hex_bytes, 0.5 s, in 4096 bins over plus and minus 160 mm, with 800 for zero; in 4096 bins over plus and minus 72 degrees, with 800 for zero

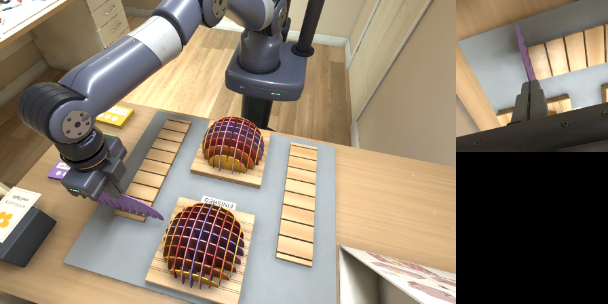R -227 462 243, 0 100 0, 24 0 97, 1. Base. Camera 1441, 2 80 60, 100 -2 0

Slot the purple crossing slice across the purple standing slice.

59CAF6509803801549FFF800800800
